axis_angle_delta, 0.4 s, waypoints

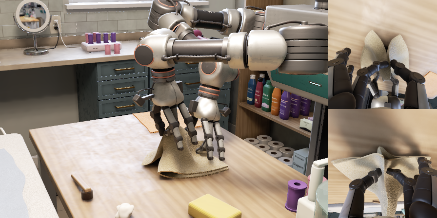R 504 9 28, 29 9 -95, -19 98 3, 6, tips 0 -9 144, 23 85 142, 0 15 146, -23 85 142. L 611 46 102, -9 2 -100, 16 -99 -4, 2, tips 0 27 144, 23 -78 145, 0 7 139, -23 -78 145. Base. Camera 1076 928 506, -43 -84 -32, -89 45 1

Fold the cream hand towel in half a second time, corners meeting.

right position: -0.5 1.0 2.9; rotation: -0.17 0.61 -0.78 2.4; gripper: 0.0; thumb: 0.0 2.7 -1.6; index: 0.0 -0.6 0.3; middle: 0.0 -4.0 -2.6; ring: 0.0 -0.6 0.3
left position: -0.3 0.9 1.2; rotation: -0.12 0.03 -0.99 1.2; gripper: 0.0; thumb: 0.0 -2.7 -1.1; index: 0.0 0.0 0.0; middle: 0.0 2.4 -1.8; ring: 0.0 0.0 0.0
base: 0.0 0.0 0.0
